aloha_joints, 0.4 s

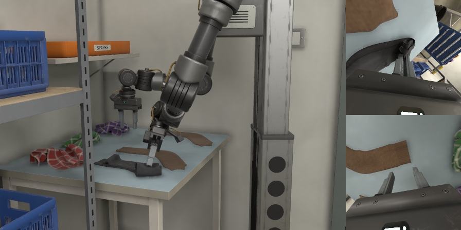R joints 6 -2 -8 95 -6 -102 126, 445 -194 882, 0 0 -100, 93 -37 0, 50. L joints 25 9 -96 81 27 -111 63, 336 143 817, 23 62 -75, -16 79 59, 6. Torso joints 945. Base. Camera 243 1485 1236, 1 -98 -18, -100 -1 -1
[0.441, 0.166, -1.672, 1.408, 0.472, -1.935, 1.104, 0.05, 0.106, -0.034, -0.135, 1.665, -0.107, -1.779, 2.195, 0.46, 0.945, 0.000, 0.000, 0.000]

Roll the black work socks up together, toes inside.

[0.438, 0.088, -1.669, 1.279, 0.438, -1.969, 1.089, 0.05, 0.106, -0.034, -0.134, 1.665, -0.107, -1.779, 2.194, 0.46, 0.945, 0.000, 0.000, 0.000]
